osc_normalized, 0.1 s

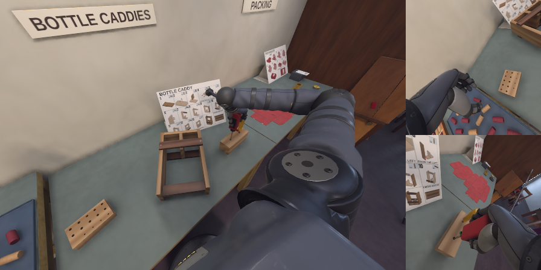R 414 -509 214, -1 -4 -100, 10 -99 4, 35, tips 3 22 122, 22 70 125, 5 74 126, -13 76 121, -28 88 110. L 470 359 313, 0 0 -100, -88 48 0, 38, tips 15 -20 125, 21 -74 125, 4 -73 125, -13 -74 121, -28 -76 109. Base. Head -40 47. Camera 111 -52 672, 52 -44 -73, -64 -76 0

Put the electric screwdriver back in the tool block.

[-0.001, -0.001, -0.018, 0.000, 0.000, 0.000, 0.60, 0.000, 0.000, 0.000, 0.000, 0.000, 0.000, 0.000, 0.000, 0.000, 0.000, 0.000, 0.000, 0.000, 0.000, 0.000, 0.000, 0.000, 0.000, 0.000, 0.000, 0.000, 0.21, 0.000, 0.000, 0.000, 0.000, 0.000, 0.000, 0.000, 0.000, 0.000, 0.000, 0.000, 0.000, 0.000, 0.000, 0.000, 0.000, 0.000, 0.000, 0.000, 0.000]
